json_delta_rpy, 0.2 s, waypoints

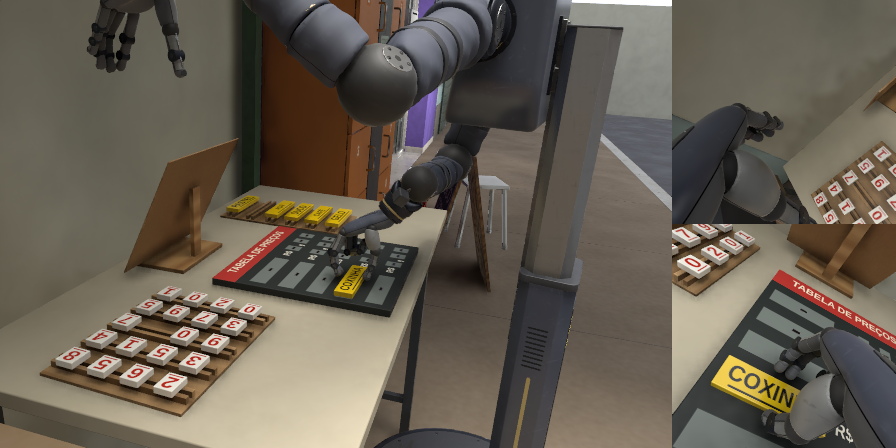R 245 210 896, -2 22 -98, 98 18 2, 42, tips 15 18 124, 24 75 126, 7 75 125, -10 40 63, -21 39 58. L 436 555 1291, 0 0 -100, -100 0 0, 96, tips 15 12 123, 21 -106 124, 4 -106 125, -13 -107 122, -28 -104 102. Base. Camera -164 1169 1344, 40 -86 -32, -89 -44 6

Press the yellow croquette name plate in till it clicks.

{"right": {"position": {"x": 17.8, "y": 3.0, "z": 6.7}, "rotation": {"roll": 0.5, "pitch": -2.8, "yaw": 0.0}, "grip": 0.43, "thumb": {"thumb_x": 0.2, "thumb_y": 0.7, "thumb_z": -0.1}, "index": {"index_x": 0.0, "index_y": -0.5, "index_z": 0.0}, "middle": {"middle_x": 0.0, "middle_y": -0.2, "middle_z": 0.0}, "ring": {"ring_x": 0.0, "ring_y": 0.0, "ring_z": 2.0}, "little": {"little_x": 0.4, "little_y": -0.1, "little_z": 0.8}}, "left": {"position": {"x": 0.0, "y": -0.1, "z": 0.1}}, "base": {"forward": -0.1, "left": 0.0, "turn_left": 0.0}}
